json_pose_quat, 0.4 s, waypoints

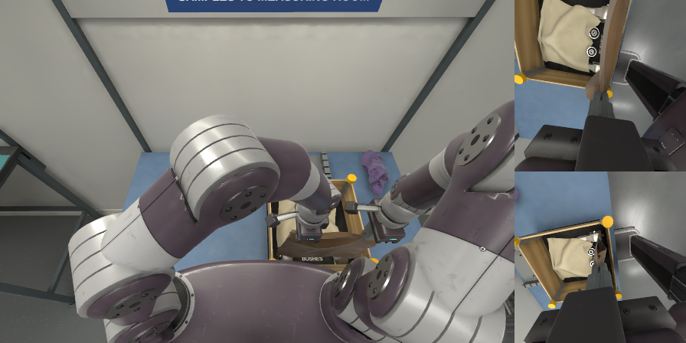R 235 -300 322, -1 1 -100, -100 0 1, 3. L 237 -119 320, 0 1 -100, -100 1 0, 2. Base. Head 0 56. Camera 12 -2 955, 56 0 -83, 0 -100 0
{"right": {"position": [0.235, -0.300, 0.322], "rotation": [0.000, 0.707, -0.707, -0.005], "gripper": 0.003}, "left": {"position": [0.237, -0.119, 0.320], "rotation": [0.003, -0.705, 0.709, 0.002], "gripper": 0.002}, "base": [0.000, 0.000, 0.000], "head": [0.000, 0.977]}

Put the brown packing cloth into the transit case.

{"right": {"position": [0.234, -0.300, 0.305], "rotation": [0.000, 0.707, -0.707, -0.004], "gripper": 0.002}, "left": {"position": [0.236, -0.119, 0.304], "rotation": [0.003, -0.705, 0.709, 0.001], "gripper": 0.001}}
